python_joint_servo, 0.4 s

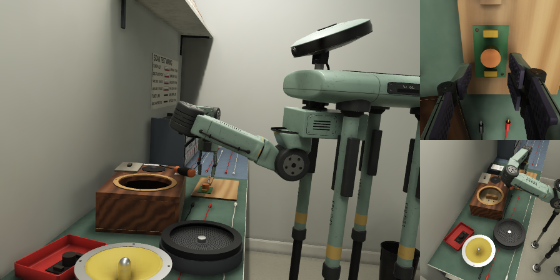R joints 0 109 86 114 71 86 -11, 451 -381 93, 1 0 -100, -97 22 -1, 45. Torso joints 612. Base. Camera 618 1108 462, -11 -98 -15, -99 10 7
arm.servo_j([0.006, 1.903, 1.496, 1.982, 1.245, 1.505, -0.194])
arm.gripper.move(0.045)
torso.move(0.612)
base.move(0.000, 0.000, 0.000)

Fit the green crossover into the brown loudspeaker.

arm.servo_j([0.015, 1.857, 1.575, 2.014, 1.321, 1.445, -0.217])
